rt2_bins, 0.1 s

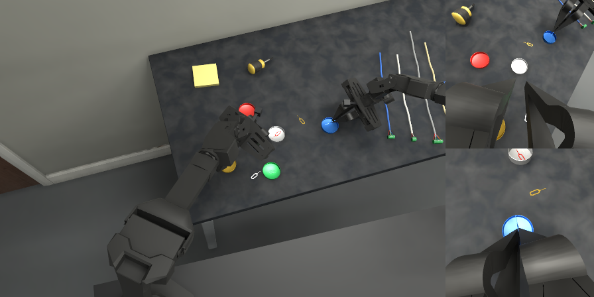R 477 -121 835, 4 52 -85, 96 20 17, 0. L 445 121 926, 27 -50 -82, -88 -48 0, 14. Camera 56 298 1804, 38 -8 -92, -22 -98 -1

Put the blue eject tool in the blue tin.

0 129 129 126 129 127 128 255 128 128 128 128 128 128 200
